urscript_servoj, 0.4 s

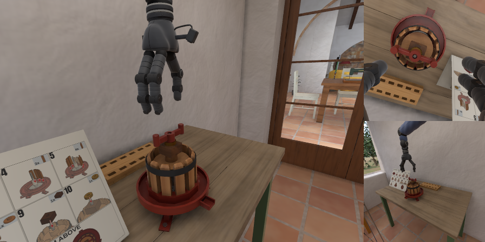R joints 103 51 -115 126 -73 -2 78, 601 -273 336, 0 0 -100, 9 100 0, 115, tips 0 -70 176, 15 68 178, -15 68 178. Torso joints 924. Base. Camera 427 132 418, 30 -90 -31, -95 -30 -5
servoj([1.8005, 0.8835, -2.0064, 2.1925, -1.2798, -0.0323, 1.3609])
rq_move(62)
set_thumb([0.000, -0.070, 0.176])
set_index([0.015, 0.068, 0.178])
set_middle([-0.015, 0.068, 0.178])
set_torso([0.924])
set_base([0.000, 0.000, 0.0000])

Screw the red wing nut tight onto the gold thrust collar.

halt
